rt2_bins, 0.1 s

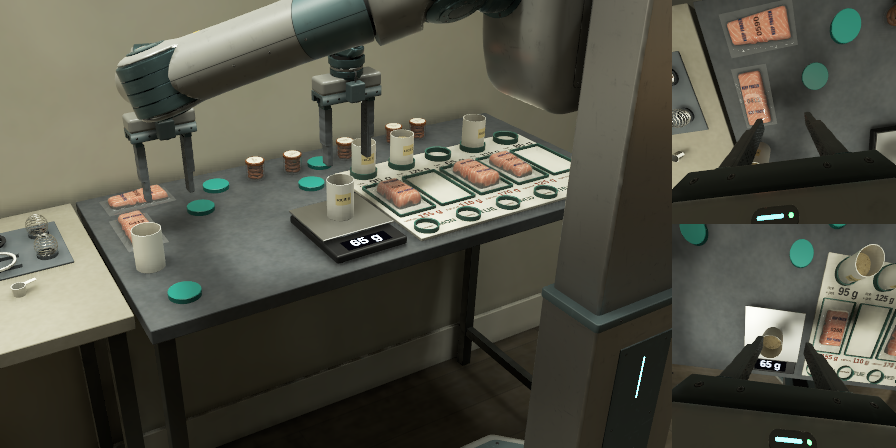R 430 200 153, 0 0 -100, 0 -100 0, 76. L 571 529 95, -1 -1 -100, 0 -100 1, 76. Base. Camera -828 911 761, 78 -42 -47, -48 -88 -1

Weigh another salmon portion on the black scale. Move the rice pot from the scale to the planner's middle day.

0 126 132 128 128 128 128 104 134 139 125 128 128 128 104 128 128 128
